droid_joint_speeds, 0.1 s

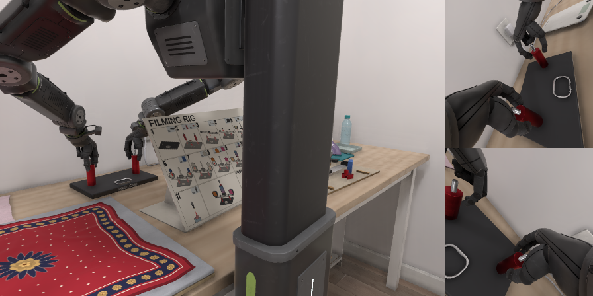R joints 63 28 -98 77 31 -46 71, 592 -105 83, 0 0 -100, 99 12 0, 31, tips 13 18 105, 20 61 105, 5 61 105, -8 33 55, -18 33 50. L joints 68 24 -104 68 70 -26 13, 589 61 84, -1 1 -100, -73 68 2, 31, tips 13 -17 104, 20 -61 105, 5 -61 105, -8 -34 55, -18 -33 50. Torso joints 842. Base. Camera -361 460 356, 66 -72 -22, -74 -67 1

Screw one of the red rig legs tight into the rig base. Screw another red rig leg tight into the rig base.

[0.44, -0.02, -0.70, -0.31, 1.66, 1.10, -2.06, 0.61, 0.000, 0.000, 0.000, 0.000, 0.000, 0.000, 0.000, 0.000, 0.000, 0.000, 0.000, 0.000, 0.000, 0.000, 0.000, -0.31, -0.10, 0.45, 0.23, -1.32, -1.04, 1.83, 0.62, 0.000, 0.000, 0.000, 0.000, 0.000, 0.000, 0.000, 0.000, 0.000, 0.000, 0.000, 0.000, 0.000, 0.000, 0.000, 0.000, 0.000, 0.000, 0.00]
